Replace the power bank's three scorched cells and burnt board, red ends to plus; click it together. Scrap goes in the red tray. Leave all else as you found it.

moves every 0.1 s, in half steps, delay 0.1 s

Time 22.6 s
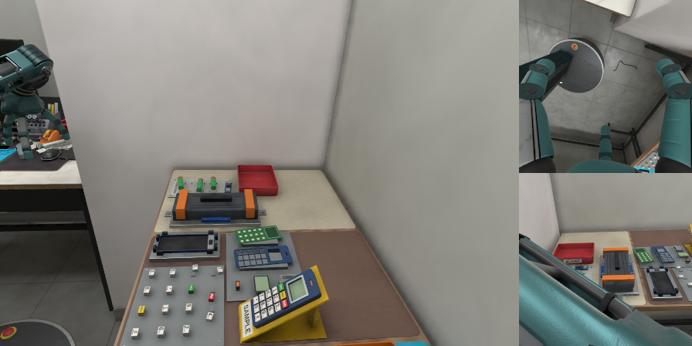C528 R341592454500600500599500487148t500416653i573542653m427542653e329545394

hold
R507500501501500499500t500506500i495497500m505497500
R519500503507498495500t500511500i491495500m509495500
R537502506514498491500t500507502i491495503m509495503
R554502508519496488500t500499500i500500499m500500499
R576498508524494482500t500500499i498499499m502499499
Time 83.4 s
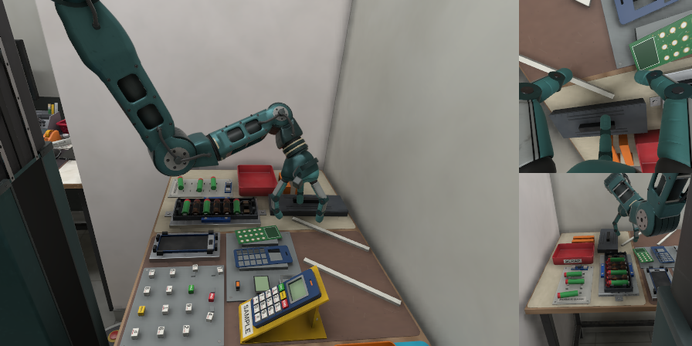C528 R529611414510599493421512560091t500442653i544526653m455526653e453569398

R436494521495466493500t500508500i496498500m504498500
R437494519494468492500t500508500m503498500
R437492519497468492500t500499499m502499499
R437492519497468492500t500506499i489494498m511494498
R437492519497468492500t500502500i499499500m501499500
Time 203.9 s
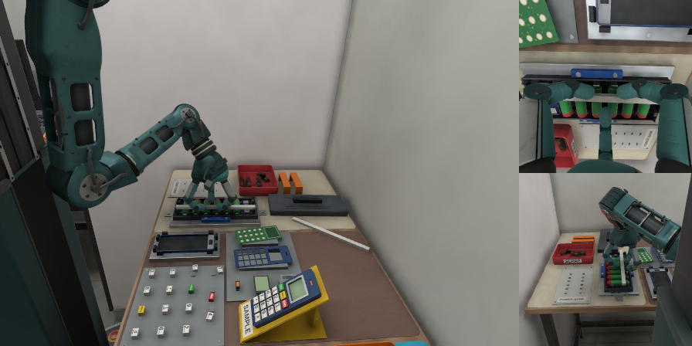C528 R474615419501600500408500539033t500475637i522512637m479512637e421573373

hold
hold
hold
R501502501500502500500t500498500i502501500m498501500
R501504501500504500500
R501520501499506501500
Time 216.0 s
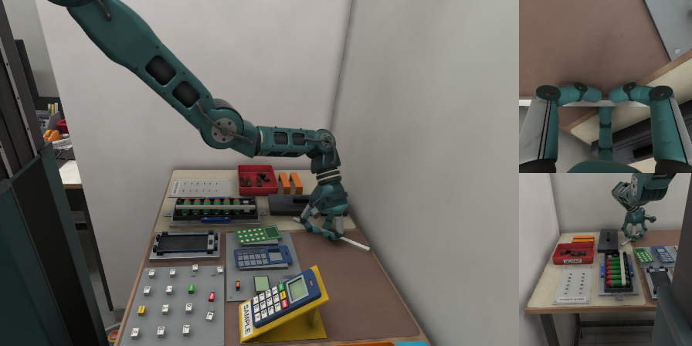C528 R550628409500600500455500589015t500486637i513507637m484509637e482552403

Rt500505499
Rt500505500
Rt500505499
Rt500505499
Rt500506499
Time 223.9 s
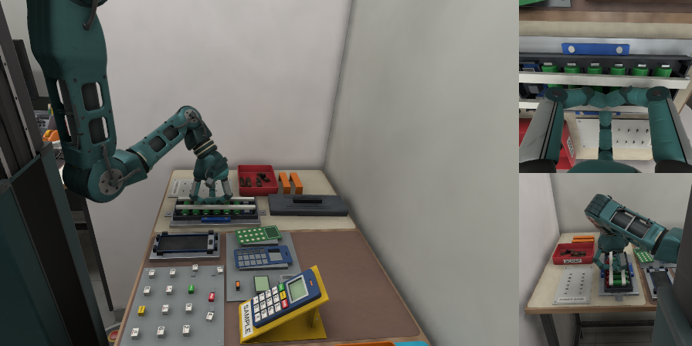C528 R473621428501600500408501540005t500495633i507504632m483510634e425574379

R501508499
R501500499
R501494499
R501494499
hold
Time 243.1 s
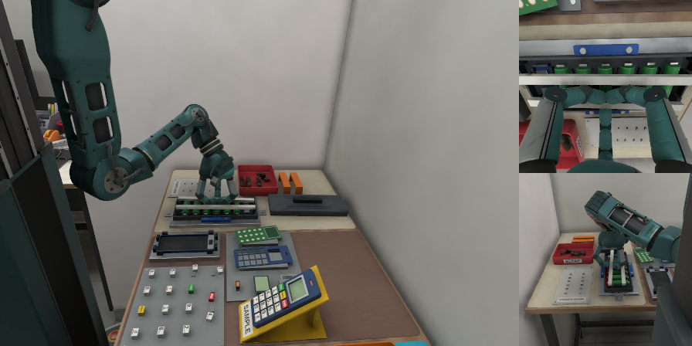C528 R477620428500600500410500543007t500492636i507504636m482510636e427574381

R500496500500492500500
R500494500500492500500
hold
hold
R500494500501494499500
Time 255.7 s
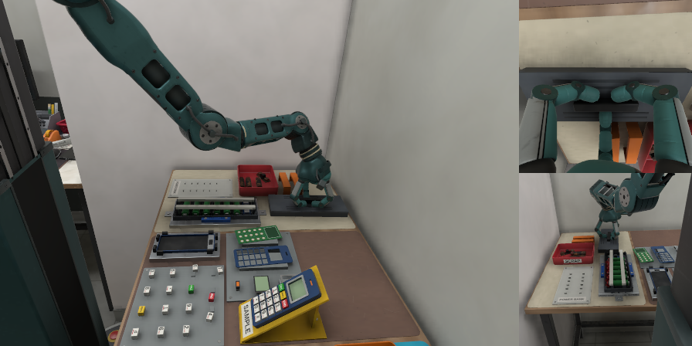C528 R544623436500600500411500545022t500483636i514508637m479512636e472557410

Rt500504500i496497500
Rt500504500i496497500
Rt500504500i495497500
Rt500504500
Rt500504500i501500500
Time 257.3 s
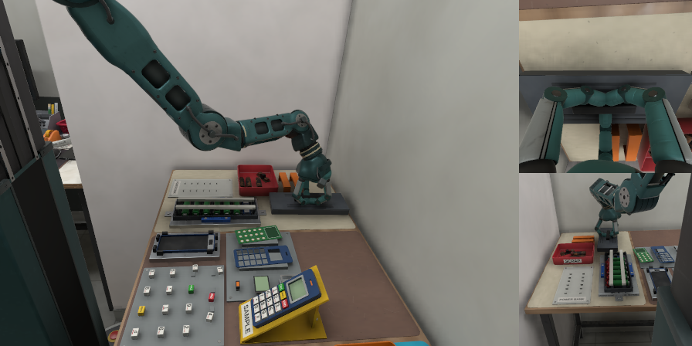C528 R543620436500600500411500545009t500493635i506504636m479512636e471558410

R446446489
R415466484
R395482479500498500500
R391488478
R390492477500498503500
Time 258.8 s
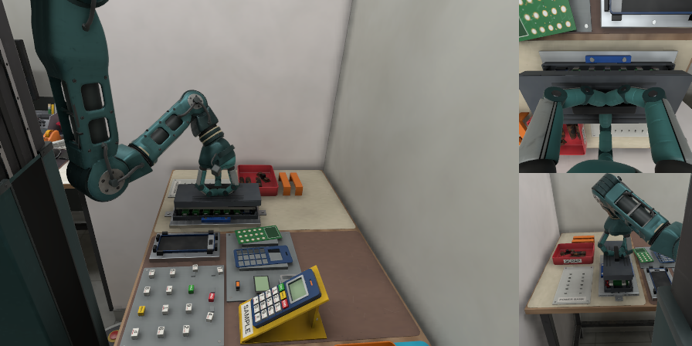C528 R477611423500600500409500541009t500493635i506504636m479512636e425574379

hold
R500500500
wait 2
R499502499
R497506500
R497508500499500501500
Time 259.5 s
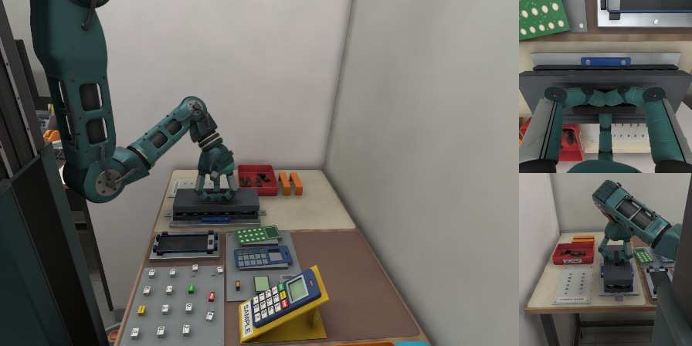C528 R477614423500600500409500541009t500493635i506504636m479512636e424574378

R499510499
R500510500
R500512500
R500512500
R500512500
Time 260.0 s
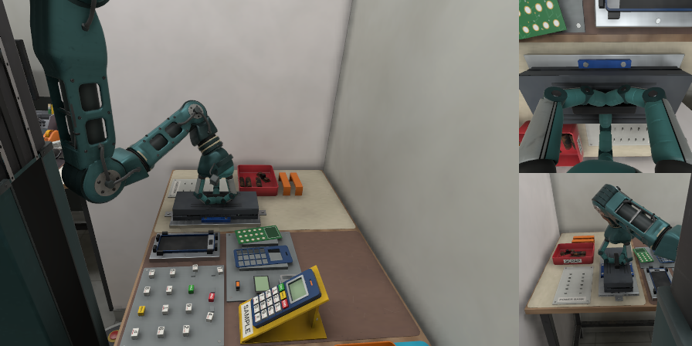C528 R477617423499600499409500541009t500493635i506503635m479512636e424574378

R500508500
Ri484491485
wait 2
R500504500t500506495i490494492m511493494
R500502500t500501500i499499500m502499500
Rt500499500i501500500m499500500
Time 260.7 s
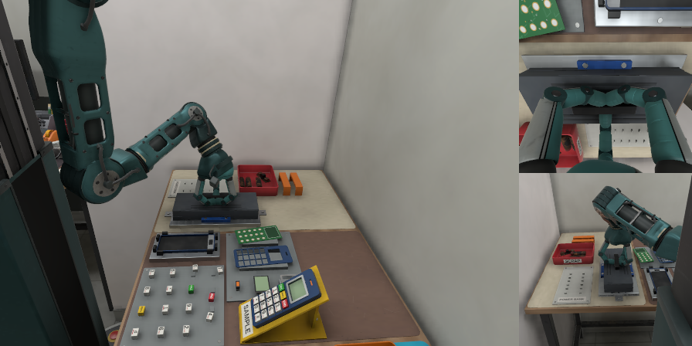C528 R477617423499600500409500541009t500493635i506503635m479512636e424574378

R500502503t500498500i501501500
R499502504t500498499i502501499m498501500
R499498504t500497500i502501500m498501501
R500486503t500486502i511506500m492505503
R500472503t500480502i519511500m485508512
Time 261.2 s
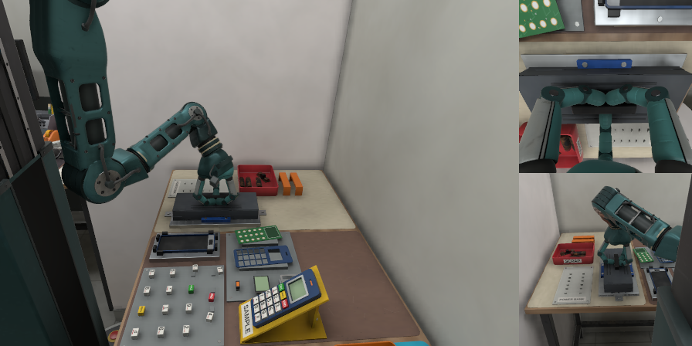C528 R477617423499600499409499542015t500490635i509505636m477513636e425574378

R499464501t500481502i519511500m490506509
R500466500t500491501i510506501m496502504
R500478500t500499500i502501501m503498497
Rm504497495
R500500500m504498494
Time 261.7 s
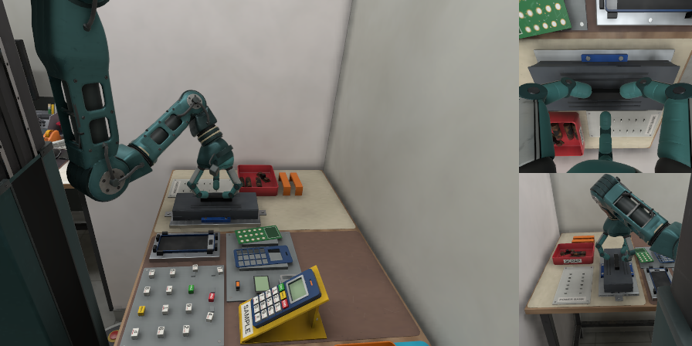C528 R477609424499600499409500541046t500471637i525515636m469518642e426574380

Rm504498494
Rm504498496
Rm504498498
R500496500t500496500i503502500m499500500
R503484503499500499500t500492505i508505507m494504508
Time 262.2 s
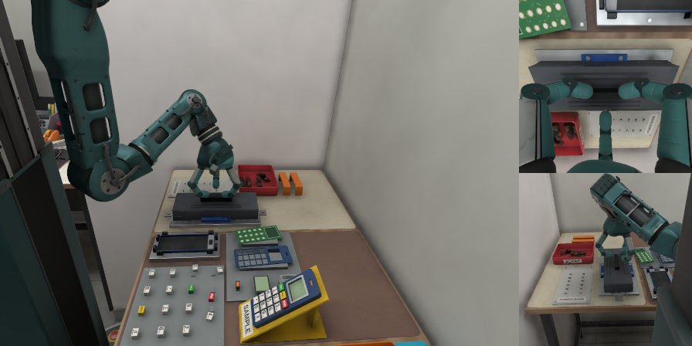C528 R477609424499600499409500541042t500471637i525514636m474515637e426574380

R513476509500496497500t500487513i511506513m489506515
R530478524498492496500t500485514i514508514m489506512
R549484538497486492500t500484510i512507509m485509509
R570492554495482488500t500483504i516509504m484509503
R583498563496478486500t500483501i517510502m482510502
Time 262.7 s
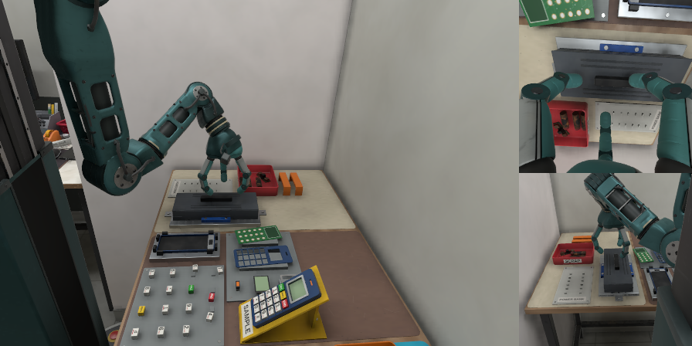C528 R489605433507600497405507531091t500447653i546527652m452528653e432574389

R587500567496478486500t500481500i517510501m485509500
R586500566498476485500
R586500566499476483500
R586500566499476483500
R587500567499478483500
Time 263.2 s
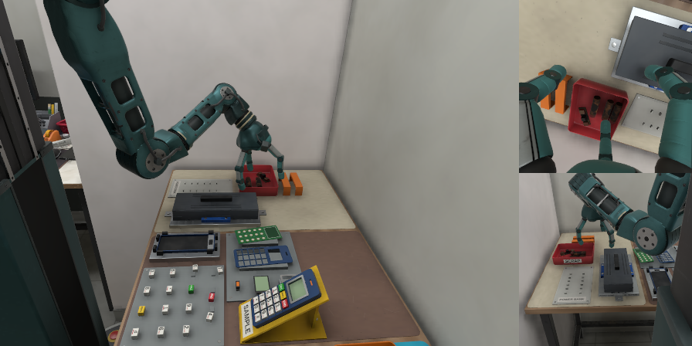C528 R510605448519598496403519512122t500431653i560535653m440535652e443570403

R587500567502478483500
R586500566502476483500
R580502561503478484500
R568510550504482487500
R549520535502486491500
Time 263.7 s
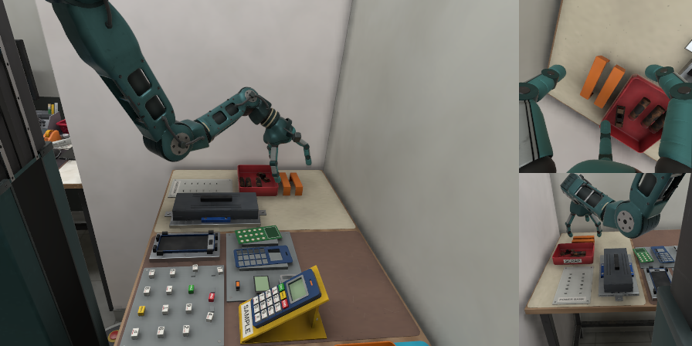C528 R531605465532595502405532494122t500431653i560535653m440535652e454565413

R525528520502492494500
R509528508
R501518501
hold
hold
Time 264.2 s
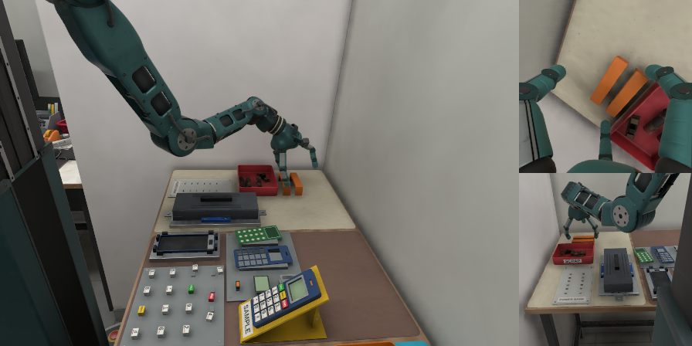C528 R535610467534594504406534491122t500431653i560535653m440535652e455564414

hold
R500506500
R499512501500498500500
R499514501
R500512500
hold
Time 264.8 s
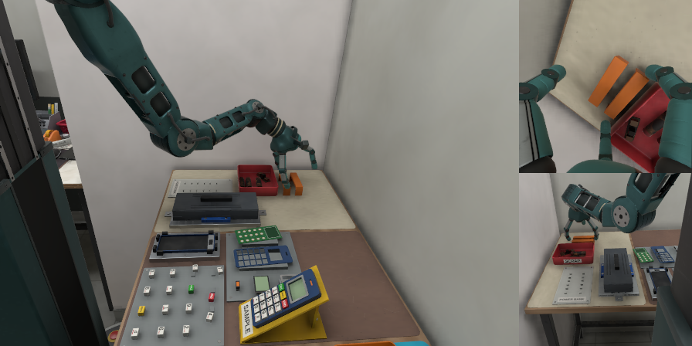C528 R535613467534594504407534490122t500431653i560535653m440535652e455564414

hold
R500500500
hold
Rt500504500i498499500m502499500
R500502500t500510500i493496500m507496500
R500504500t500513500i490494500m510494500
Ri490494500m511494500
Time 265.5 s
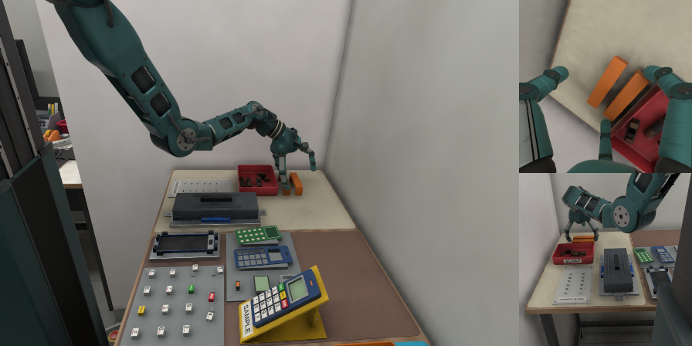C528 R535614467534594504406534490109t500439653i555532653m445532652e455564414

Ri501500500m500500501
Rt500503500m499501500
Rt500494500i495497500m506497500
Rt500496500i490494500m510494500
Rt500499500i489493500m511493500
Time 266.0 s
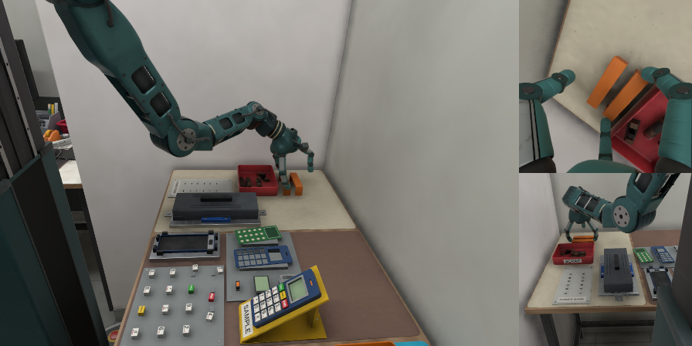C528 R535614467534594504406534490105t500440653i554531652m447531652e455564414

Rt500503500i489494500m511494500
Rt500505500i489493500m511493500
Rt500506500i488493500m512493500
Rt500506500i487492500m513492500
Rt500505500i486492499m514492499
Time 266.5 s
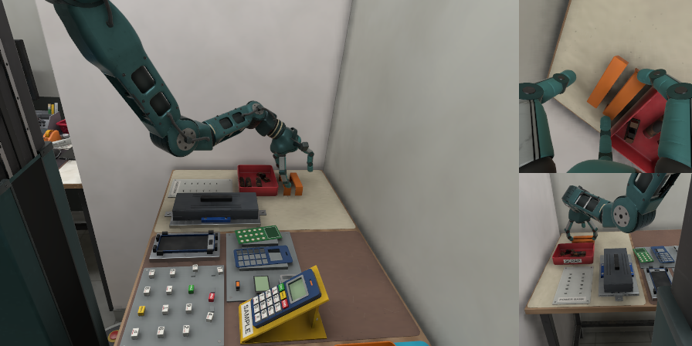C528 R535613467534594504406534490095t500448653i550529652m450529653e455564414

R500502500t500504500i484491499m516491499
R500494500t500497500i497498500m503498500
R497480497i496498500
R490454494i495497500
R477436487m504498500
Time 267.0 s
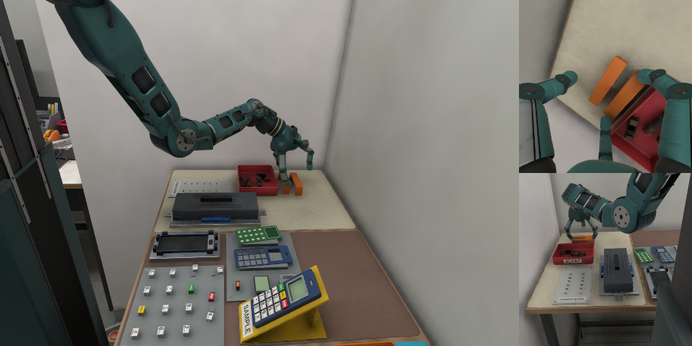C528 R534607467534594504407534490096t500446653i550529652m450529653e454564413

R453442472i494497500m505497500
R431458457503500500500i494496500
R416476447i493496500m506497500
R409486443501502501500i492496500
R407492442501502501500i492495500m507496500
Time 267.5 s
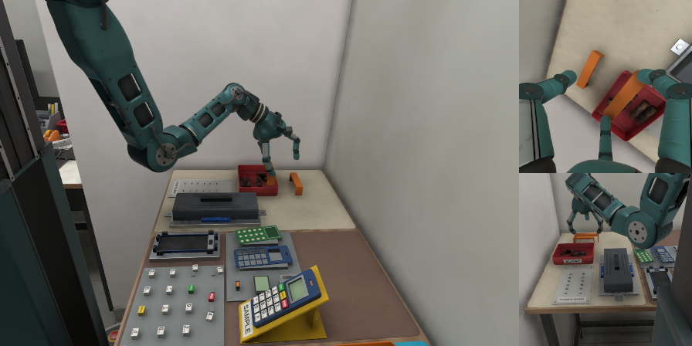C528 R514598455534594506407535491096t500446653i550529653m450529653e442571401

R406492443i491495500
R406492443501500501500m508495499
R407492442504500501500i491495499
R407494442i490494499m509495499
R406494440501500501500m510494499
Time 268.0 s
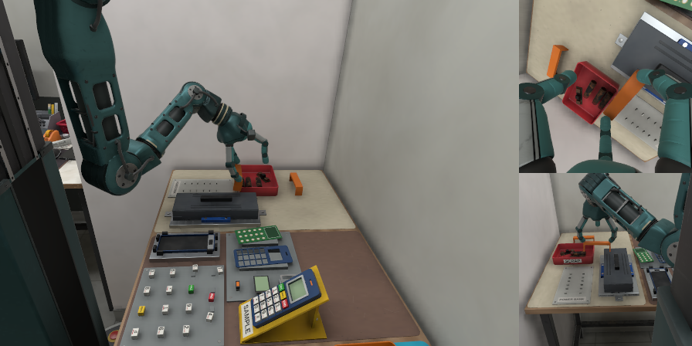C528 R489596440534594509407535492097t500446653i550529652m449529652e427574381

R406492443501500501500i489494499
R406492443503500503500m511493499
R408494444i488493499m512493499
R412496446501502501500
R429508456501502501500m513492499
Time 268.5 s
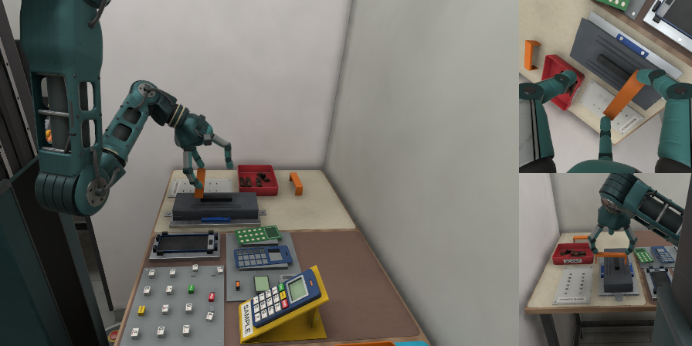C528 R468594427534594511406535493097t500446653i550529652m450529652e426570358

R450522469501500501500i487493499m514492499
R472532483i487492499
R490532494i486492499m515491499
hold
R500506500i485491499m516491499
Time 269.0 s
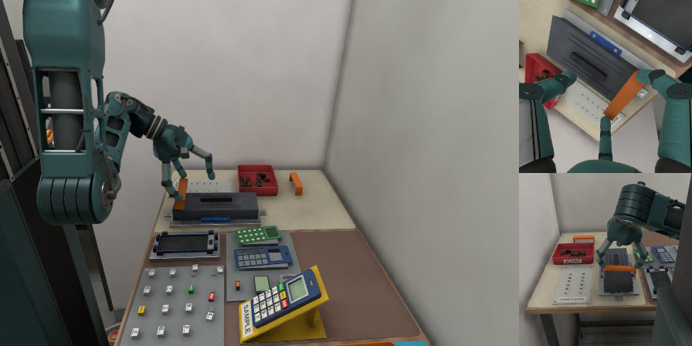C528 R461600422533594511406534493096t500446653i550529652m450529652e432567351

Rm517490499
Ri484491499
Rm518490499
Ri483490498
Rm519489498
R497500500501500496500i482490498
R494502500502502489500i481489498
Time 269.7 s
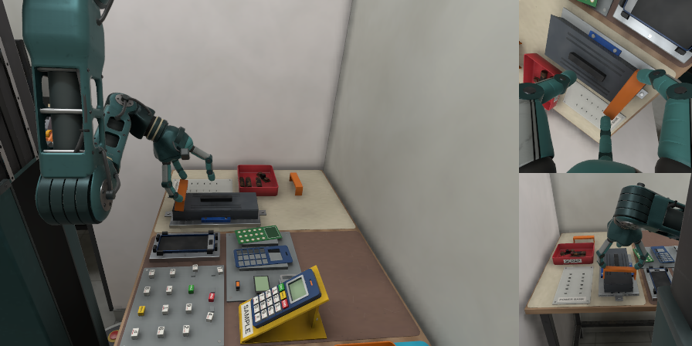C528 R461600422534593512407535493096t500446653i550529653m450529653e433567351

R493502499502502486500m520489498
R496500499502502486500i480489498
R496500499501502487500i480488497m521488497
R496502499502502489500i479488497
R497504500501500493500m522487497
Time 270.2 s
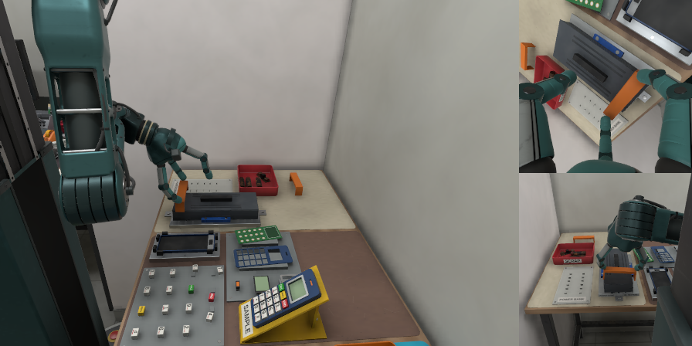C528 R460600422546588513411546496096t500446653i550529653m450529653e439567353

R499506501i478487497
hold
R499502504i477487497m523487497
R500500506i477486496m523486496
R499502504i476486496m524486496
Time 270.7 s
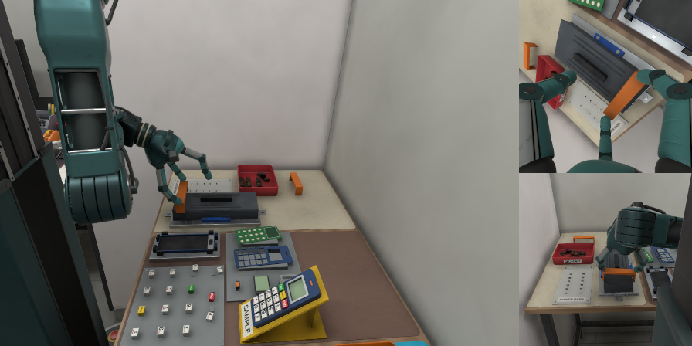C528 R459601423547588513412547495096t500446653i550529653m450529653e439567353

R500506503
R499508501i475486496m525486496
R500510503496500499500
R500510506490500499500i474485495m526485495
R499508507487500499500
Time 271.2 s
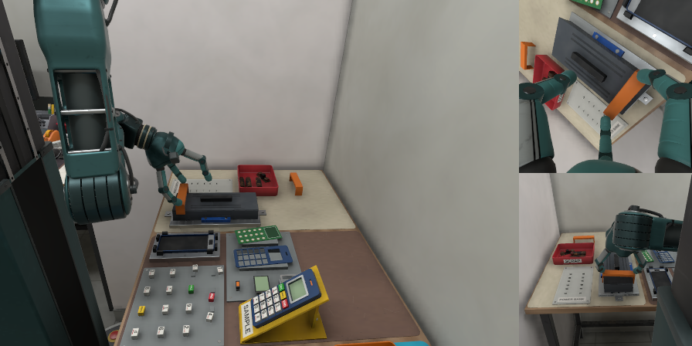C528 R459603423547588510412548494096t500446653i550529653m450529653e438568355

R499506504490500499500i473484495
R500504503493500499500m527484495
hold
R500500500500500500500i472484494m528484494
Ri471483494
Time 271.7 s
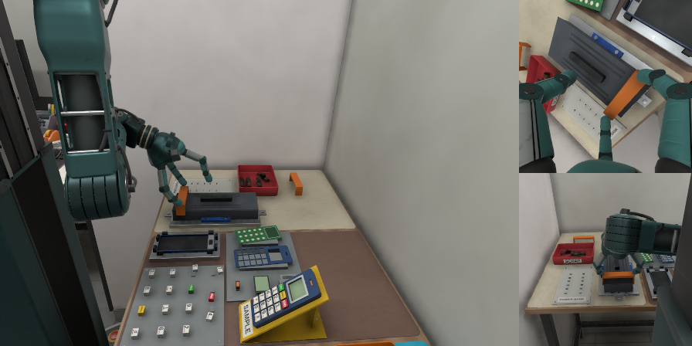C528 R459604424547588505412548491096t500446653i550529653m450529653e437569357

Rm529483494
hold
R499502499500500497500i470483493
R499508499i469482493m530483493
R499514499
R500518500501500499500m531482493
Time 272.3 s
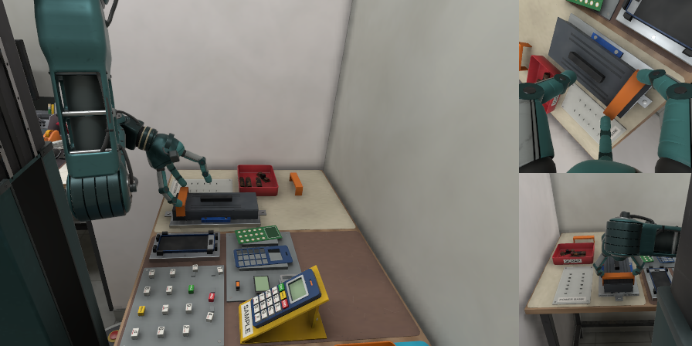C528 R459606424548587505413549491096t500446653i550529652m450529653e438569358

R501518499i468482492
R500518497i468481492m532482492
R500524497i467481492
R500528497m533481492
R501526499i467481493
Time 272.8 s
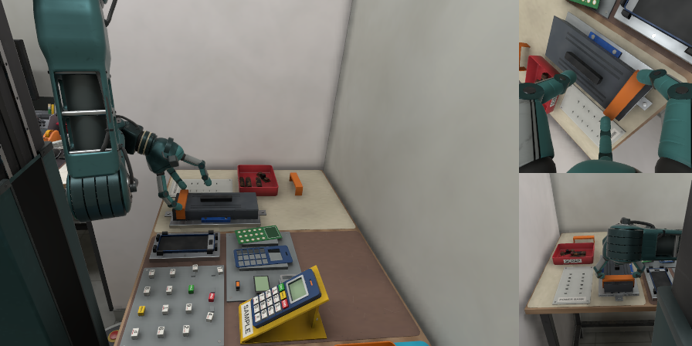C528 R459607424549587506413549492097t500446653i550529651m449529652e438569357

Ri466481493m534480492
Ri466480493m535480492
Ri465480493
Rm536479492
R500518500i464479493m537479492
R500510500
R499502501m538478491
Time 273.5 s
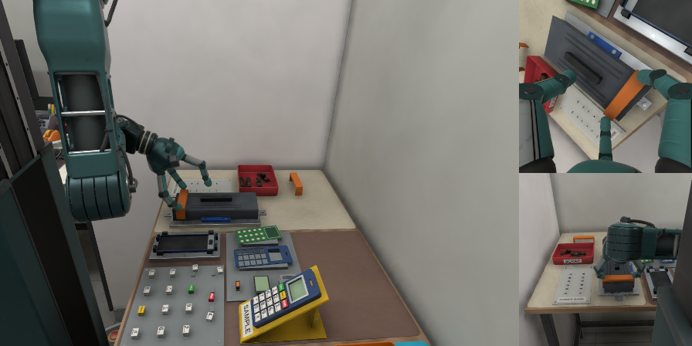C528 R459607424548587505413548492097t500446653i550529652m450529652e438569357

R499496501
Rm538478491
hold
Ri463479492
hold
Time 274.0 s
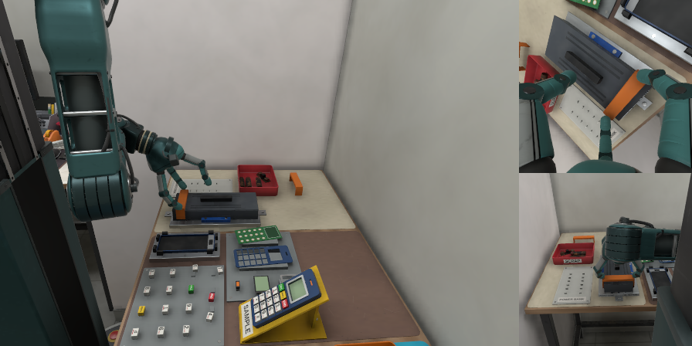C528 R459607424549587505413549491096t500446653i550529653m450529653e438569357

Ri493496501m507496501
Ri512507499m486508498
Ri515509498m485509498
hold
Ri510506499m492505499
Ri502501500m498501501
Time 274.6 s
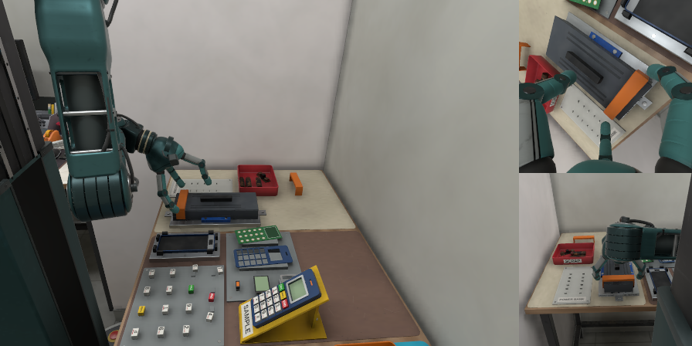C528 R459607424549587505413549492118t500446653i564537652m436537651e438569357

Rm500500501
Ri497499501m502499501
hold
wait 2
R501484501t500485500i497498500m503498500
R506470502
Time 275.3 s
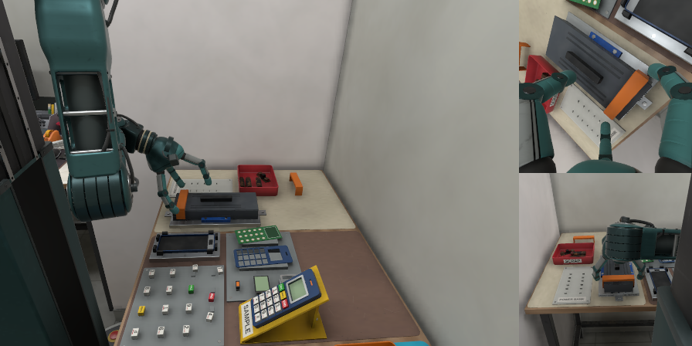C528 R459607424549587505413549492117t500445653i563536653m437537652e438569357

R522464511500500503500
R539468522
R564482536499500504500
R586498547499500504500
R599506551500500503500
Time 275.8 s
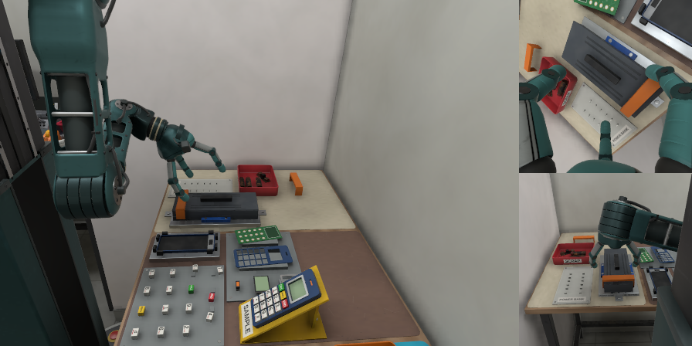C528 R472600431546589504412546491123t500431653i561535653m439535652e428571362

R602506554500498503500
R602506554500498503500
R602506554502500504500
R601506552500500506500
R601506552
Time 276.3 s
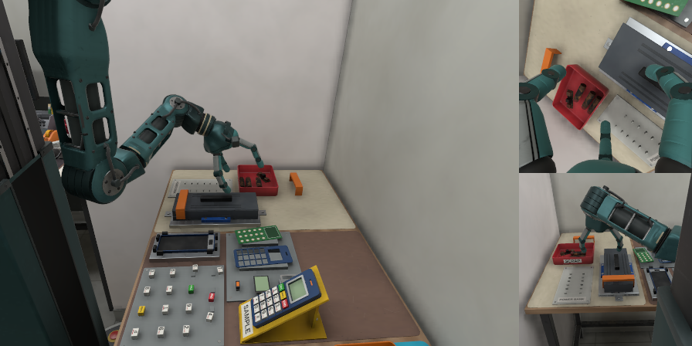C528 R496601443542591504410542491123t500431653i561535653m439535652e428574384

R601506555499500504500
R599508554500500506500
R599508554500498506500
R599508554500498506500
R598506555
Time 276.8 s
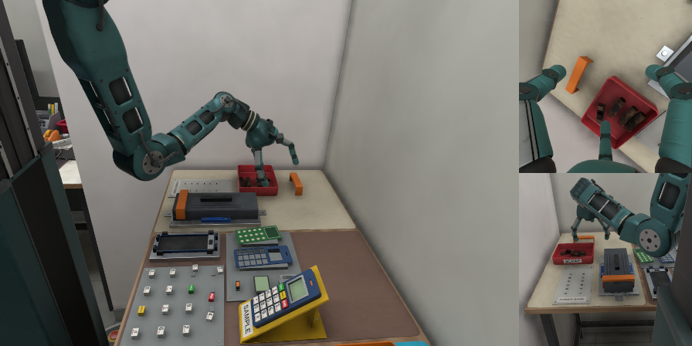C528 R522603456538593504408538490123t500431653i561535653m439535652e446570404

R597508554500500503500
R583514548499500504500
R565522539
R537530525501500501500
R515532510501500501500
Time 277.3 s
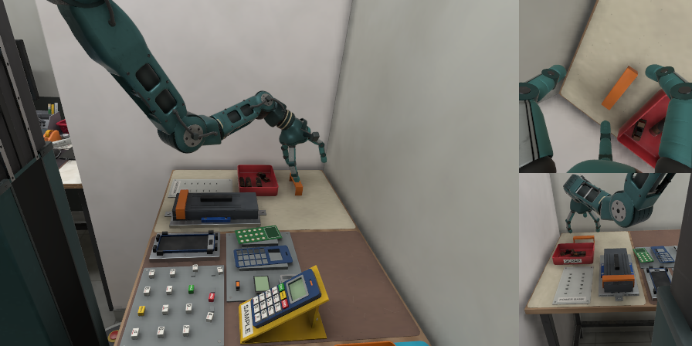C528 R544607468534594503407535490123t500431653i561535653m439535652e462560417

R500522503
hold
hold
hold
R500506500
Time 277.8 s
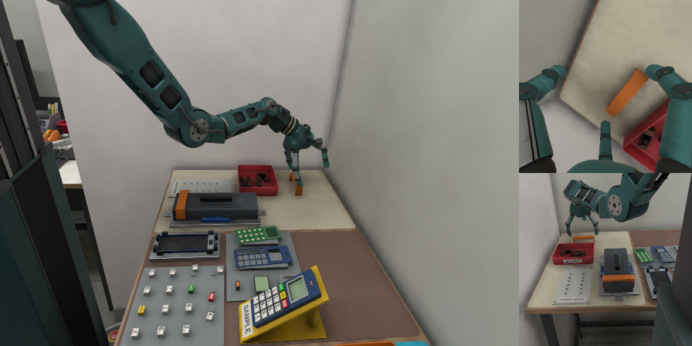C528 R545610468534594503407534490123t500431653i561535653m439535652e462559418

R499512499
R499514499
R497514500
hold
hold
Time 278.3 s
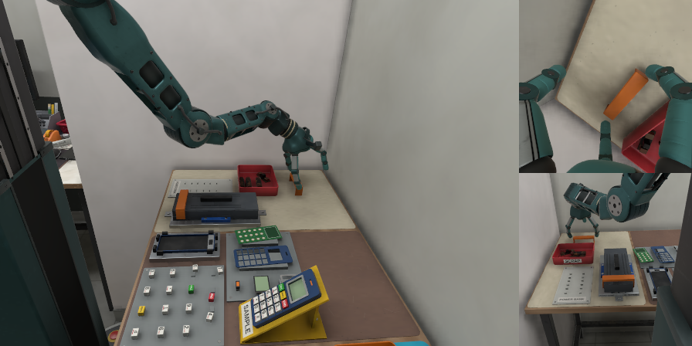C528 R544613468534594504407534490123t500431653i561535653m439535652e462559418

hold
R501502499t500507500i495497500m505497500
R501504499t500513500i491495500m510494500
Ri490494500m511494500
Ri491495500m509495500
Rt500503500i501500500m500500501
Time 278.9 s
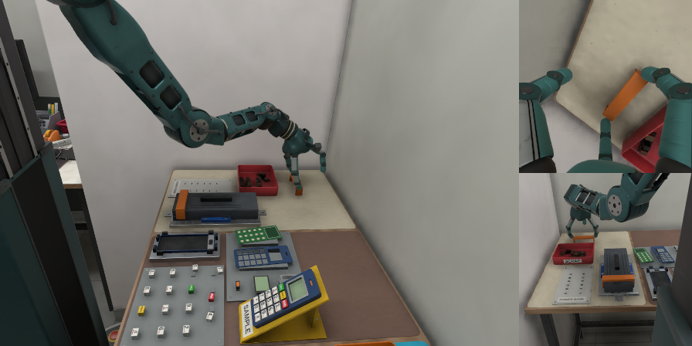C528 R545614468534594504407534490105t500443653i555532652m446531652e462559418

Rt500502500
Rt500498500i490494500m510494500
hold
Rt500498500i489494500m512493500
Rt500503500i488493500m512493500
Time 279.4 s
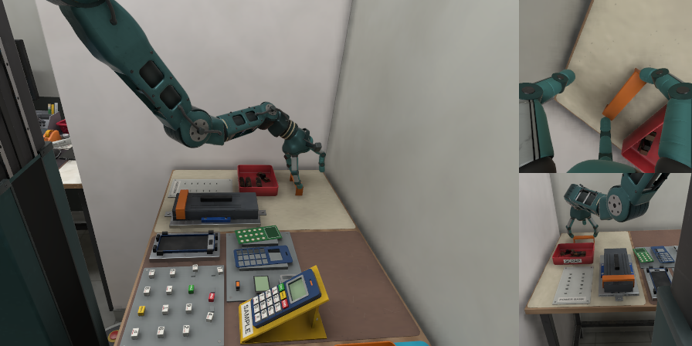C528 R544613468534594504407534490099t500442653i551529652m450529652e462559418

Rt500505500i488493500m512493500
Rt500506500i487492500m513492500
Rt500505500i485491499m515492499
R500502500t500504500i484491499m516491499
R500494500t500497500i496498500m502499500
